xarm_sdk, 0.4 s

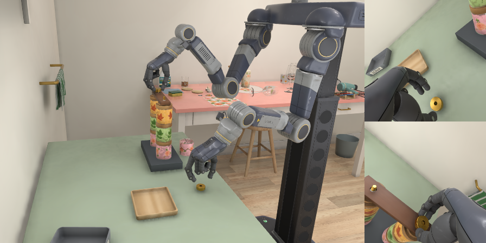R 579 -64 1074, 0 0 -100, 100 5 0, 22, tips 15 28 124, 24 63 125, 7 65 124, -10 41 57, -21 41 52. L 504 269 853, -1 0 -100, -100 3 1, 41, tips 15 -19 124, 24 -75 125, 6 -75 125, -10 -41 66, -22 -39 60. Base. Camera 838 1118 1344, -28 -91 -32, -96 28 3
right.set_servo_cartesian([578.7, -63.8, 1073.7, 180.0, -0.2, 93.1])
right.set_gripper_position(190)
right.move_thumb(14.6, 27.7, 123.8)
right.move_index(24.1, 63.3, 125.0)
right.move_middle(6.5, 65.2, 124.4)
right.move_ring(-9.5, 41.0, 57.3)
right.move_little(-21.4, 40.6, 52.2)
left.set_servo_cartesian([504.0, 268.9, 853.2, 179.7, -0.2, -91.6])
left.set_gripper_position(367)
left.move_thumb(14.7, -18.6, 124.4)
left.move_index(23.8, -74.9, 125.1)
left.move_middle(5.9, -75.1, 125.3)
left.move_ring(-10.3, -40.5, 66.0)
left.move_little(-21.7, -39.1, 59.6)
base.move(0.0, 0.0, 0.0)

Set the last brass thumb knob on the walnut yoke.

right.set_servo_cartesian([578.4, -64.4, 1073.0, 180.2, 0.2, 42.1])
right.set_gripper_position(59)
right.move_thumb(16.1, 38.6, 121.2)
right.move_index(23.4, 59.2, 123.9)
right.move_middle(6.2, 59.6, 122.5)
right.move_ring(-10.0, 41.5, 56.7)
right.move_little(-21.0, 40.7, 52.1)
left.set_servo_cartesian([504.1, 268.8, 853.4, 179.7, -0.1, -91.6])
left.set_gripper_position(372)
left.move_thumb(15.0, -18.7, 124.4)
left.move_middle(5.9, -75.0, 125.5)
left.move_ring(-10.3, -40.5, 66.1)
left.move_little(-21.5, -38.7, 59.7)
